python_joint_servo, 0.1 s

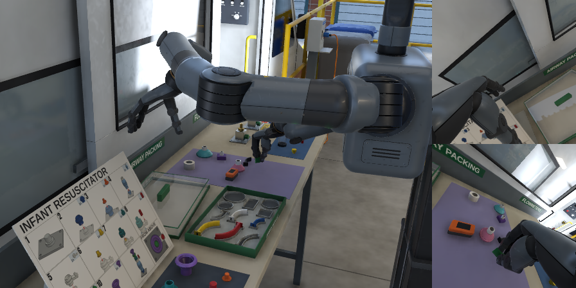R joints -33 53 -2 114 6 -51 70, 390 -517 918, 4 -5 -100, 77 -64 6, 4, tips 17 36 124, 24 55 125, 6 57 124, -13 41 57. L joints 85 44 -68 89 -119 77 -115, 606 -8 1181, 0 0 -100, -100 0 0, 96, tips 17 13 122, 29 -106 123, 6 -107 125, -18 -107 121. Torso joints 800. Camera 185 1162 1624, 20 -91 -37, -97 -23 3
right.servo_j([-0.583, 0.931, -0.032, 1.982, 0.112, -0.894, 1.230])
right.gripper.move(0.004)
right.move_thumb(0.017, 0.036, 0.124)
right.move_index(0.024, 0.055, 0.125)
right.move_middle(0.006, 0.057, 0.124)
right.move_ring(-0.013, 0.041, 0.057)
left.servo_j([1.489, 0.767, -1.193, 1.549, -2.085, 1.347, -2.013])
left.gripper.move(0.096)
left.move_thumb(0.017, 0.013, 0.122)
left.move_index(0.029, -0.106, 0.123)
left.move_middle(0.006, -0.107, 0.125)
left.move_ring(-0.018, -0.107, 0.121)
torso.move(0.800)

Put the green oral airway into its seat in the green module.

right.servo_j([-0.634, 1.120, -0.074, 2.078, 0.338, -0.768, 1.029])
right.gripper.move(0.000)
right.move_thumb(0.019, 0.053, 0.118)
right.move_index(0.023, 0.045, 0.121)
right.move_middle(0.006, 0.050, 0.121)
left.servo_j([1.488, 0.766, -1.194, 1.546, -2.086, 1.346, -2.014])
